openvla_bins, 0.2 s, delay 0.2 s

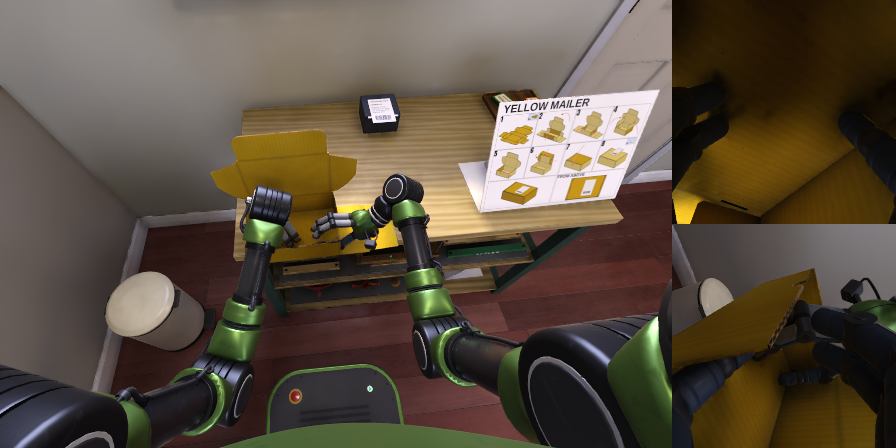R -40 35 787, -96 30 1, -21 -64 -74, 34, tips 0 -26 145, 12 25 146, -12 25 147. L -143 16 852, 14 45 88, -59 -68 43, 70, tips 0 43 146, 12 -44 147, -12 -43 147. Base. Head -5 59. Camera 759, 0 -51 -86

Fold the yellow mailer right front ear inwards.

141 117 127 144 139 151 175 128 123 127 128 129 128 128 128 128 128 128 128 128 128 128 140 128 129 128 128 128 128 128 128 128 128 128 128 128 128
